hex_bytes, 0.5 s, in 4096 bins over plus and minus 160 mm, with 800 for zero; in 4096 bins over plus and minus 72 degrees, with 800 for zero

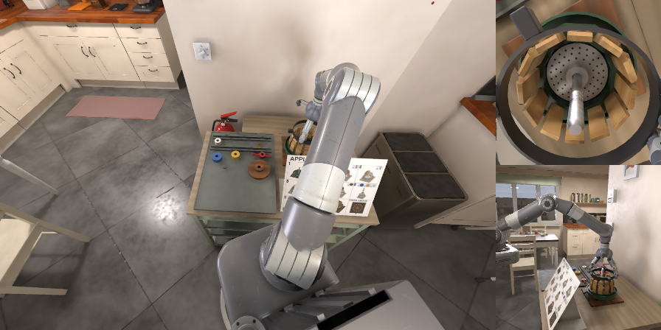R 325 723 743, -1 100 0, 56 1 83, 152, tips 0 -95 174, 30 89 178, 0 95 176, -30 89 178. Base. Camera 907, 0 81 58, 100 0 0

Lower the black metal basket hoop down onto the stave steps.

80B7F885280180080F0108008008008008008008007E8802800800800800800800
